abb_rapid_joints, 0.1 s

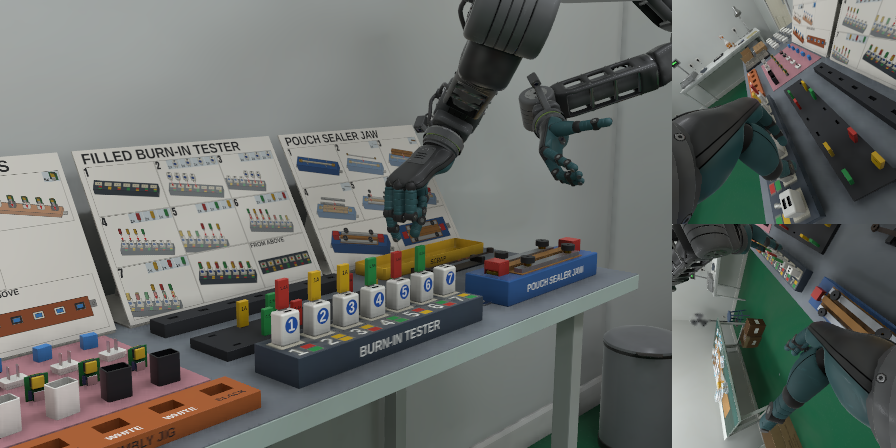R joints -53 16 -16 126 63 -88 18, -13 -20 257, -84 54 2, 38 62 -68, 96, tips 15 -12 123, 21 106 124, 4 106 125, -13 107 122. L joints -5 56 -62 127 -9 -99 137, 232 287 142, 4 -1 -100, -41 -91 -1, 14, tips 15 -26 124, 15 -68 125, 7 -42 71, -10 -40 65. Torso joints 593. Base. Camera -150 1523 391, 37 -91 -18, -93 -37 0
T_ROB_R: MoveAbsJ [-52.8,15.8,-16.0,126.1,62.6,-87.8,18.4], vmax, fine, tool0;
T_ROB_R: g_MoveTo 96.0;
T_ROB_R: Set_thumb [14.9,-12.1,123.1];
T_ROB_R: Set_index [21.1,105.7,124.2];
T_ROB_R: Set_middle [3.9,106.4,125.3];
T_ROB_R: Set_ring [-12.5,106.7,121.6];
T_ROB_L: MoveAbsJ [-5.2,56.0,-61.8,126.9,-8.8,-99.1,137.0], vmax, fine, tool0;
T_ROB_L: g_MoveTo 14.0;
T_ROB_L: Set_thumb [14.6,-26.0,124.5];
T_ROB_L: Set_index [14.8,-68.0,125.4];
T_ROB_L: Set_middle [6.9,-42.1,71.4];
T_ROB_L: Set_ring [-10.0,-40.2,65.4];
Set_torso [592.8];
Set_base [0.0,0.0,0.0];

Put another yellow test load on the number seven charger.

T_ROB_R: MoveAbsJ [-52.7,15.8,-16.0,126.0,62.5,-87.8,18.3], vmax, fine, tool0;
T_ROB_R: Set_thumb [14.9,-12.0,123.1];
T_ROB_R: Set_index [21.1,105.6,124.2];
T_ROB_R: Set_middle [3.9,106.3,125.3];
T_ROB_R: Set_ring [-12.6,106.7,121.6];
T_ROB_L: MoveAbsJ [-0.2,48.3,-63.9,119.7,-10.1,-98.9,134.5], vmax, fine, tool0;
T_ROB_L: g_MoveTo 14.2;
T_ROB_L: Set_thumb [14.7,-25.8,124.5];
T_ROB_L: Set_index [15.3,-68.0,125.5];
T_ROB_L: Set_middle [5.9,-43.1,73.4];
T_ROB_L: Set_ring [-10.0,-40.3,65.8];
Set_torso [593.6];
Set_base [0.1,0.2,0.0];
